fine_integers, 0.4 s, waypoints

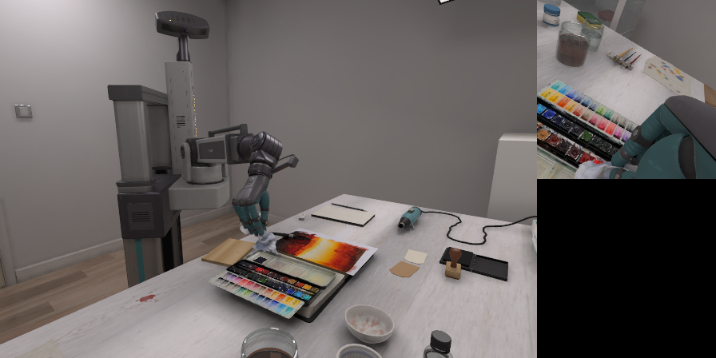R 250 -579 118, 18 -15 -97, -66 -75 0, 0, tips 16 41 122, 22 53 121, 4 49 124, -12 47 120, -28 50 106. Camera 211 -1247 383, 9 98 -20, 100 -9 0
25019,-57918,11802,28501,-10670,3355,0,1588,4123,12243,2203,5341,12072,353,4913,12391,-1224,4744,11983,-2780,4973,10610

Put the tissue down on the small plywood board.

24596,-57520,12081,28502,-10668,3299,0,1671,5891,11463,2074,4463,11749,500,4264,12015,-1225,4739,11982,-2777,4968,10615
